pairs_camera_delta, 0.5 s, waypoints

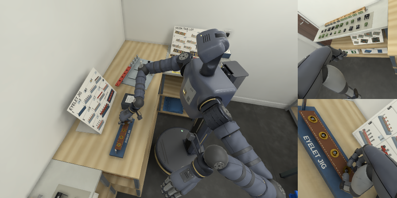R -168 182 1097, -3 65 76, -96 20 -21, 8, tips 18 29 107, 18 63 108, 7 43 69, -10 42 61, -21 40 55. L 109 334 605, -2 65 76, 91 -31 29, 96, tips 15 12 123, 21 -106 124, 4 -106 125, -13 -107 122, -28 -104 102. Base. Camera 990, 2 -65 -76

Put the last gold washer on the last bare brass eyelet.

R: position x=+0 y=+2 z=+2 grip=-3 thumb thumb_x=+0 thumb_y=+2 thumb_z=-1 index index_x=+1 index_y=-3 index_z=-1 middle middle_x=+0 middle_y=+0 middle_z=+0 ring ring_x=+0 ring_y=+0 ring_z=+0 little little_x=+0 little_y=+0 little_z=+0 | L: position x=+0 y=+0 z=+0 | base forward=+0 left=+0 turn_left=+0.0
